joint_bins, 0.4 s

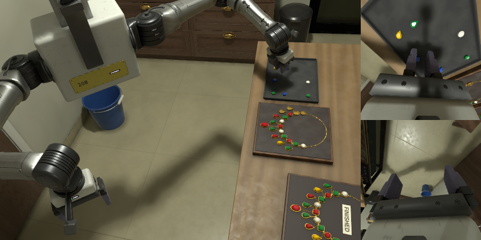R joints 96 28 -80 79 -87 103 -128, 603 -151 1054, 0 0 -100, 0 -100 0, 94. L joints 92 112 -104 106 71 -80 98, 237 696 866, -4 26 -97, 98 18 0, 20. Torso joints 253. Camera 1068 -1 1742, -65 18 -74, 40 91 -13

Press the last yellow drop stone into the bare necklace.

128 128 128 128 128 128 128 255 127 149 118 123 125 144 109 55 128
